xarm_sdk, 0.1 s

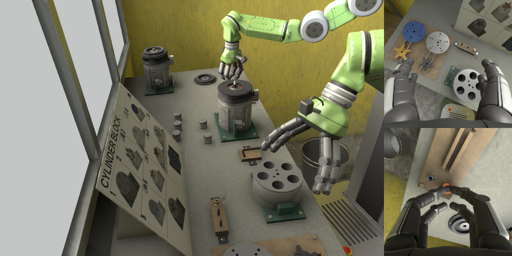R 420 -466 32, 2 -7 -100, 95 31 0, 8, tips 18 -12 146, 18 12 146, -18 10 145, -18 -9 145. L 591 288 199, 54 9 -84, 21 -98 3, 126, tips 18 74 147, 18 -74 147, -18 -74 147, -18 74 147. Base. Camera 899 689 637, -19 -80 -57, -96 29 -8
right.set_servo_cartesian([420.0, -466.0, 31.6, -179.9, 3.9, 108.4])
right.set_gripper_position(55)
right.move_thumb(18.2, -11.8, 145.8)
right.move_index(18.4, 12.5, 145.5)
right.move_middle(-18.4, 10.3, 145.0)
right.move_ring(-18.4, -9.3, 144.8)
left.set_servo_cartesian([591.4, 288.5, 199.5, 178.1, -33.0, 13.4])
left.set_gripper_position(850)
left.move_thumb(18.4, 74.0, 146.6)
left.move_index(18.4, -74.1, 146.5)
left.move_middle(-18.4, -74.1, 146.5)
left.move_ring(-18.4, 74.1, 146.5)
base.move(0.0, 0.0, 0.0)

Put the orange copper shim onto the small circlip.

right.set_servo_cartesian([419.6, -466.7, 32.8, -179.9, 4.0, 108.4])
right.set_gripper_position(32)
right.move_thumb(18.2, -10.8, 145.5)
right.move_index(18.4, 10.0, 144.4)
right.move_middle(-18.4, 9.9, 144.4)
right.move_ring(-18.4, -8.8, 144.6)
left.set_servo_cartesian([591.6, 288.3, 199.4, 178.1, -33.0, 13.4])
base.move(-0.1, 0.1, 0.0)
